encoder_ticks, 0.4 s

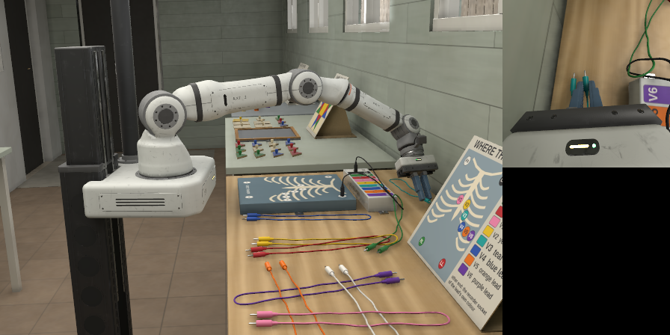R joints -22 78 41 -39 70 -67, 788 148 834, 17 -57 -80, -96 -28 -1, 10. Torso joints 542. Base. Camera 410 -1461 1312, -8 97 -23, 100 7 -3
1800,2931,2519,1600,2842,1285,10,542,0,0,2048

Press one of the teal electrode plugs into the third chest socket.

1823,2773,2652,1604,2844,1283,0,542,0,0,2048
